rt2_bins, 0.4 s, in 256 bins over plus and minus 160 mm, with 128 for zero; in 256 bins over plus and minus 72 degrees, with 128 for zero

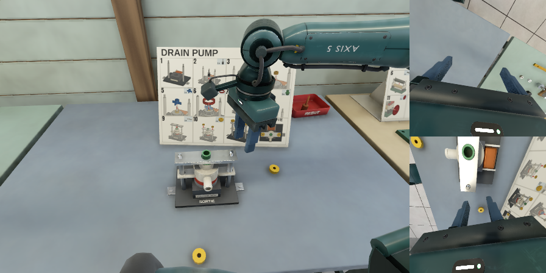R 409 -200 954, 0 0 -100, 100 10 0, 39. L 401 348 1014, 0 0 -100, 0 100 0, 110. Base. Head -16 42. Camera 110 -23 1265, 72 -20 -67, -27 -96 0

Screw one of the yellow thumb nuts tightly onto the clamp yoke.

0 129 73 88 128 128 156 165 128 128 128 128 128 128 0 128 128 128 128 128
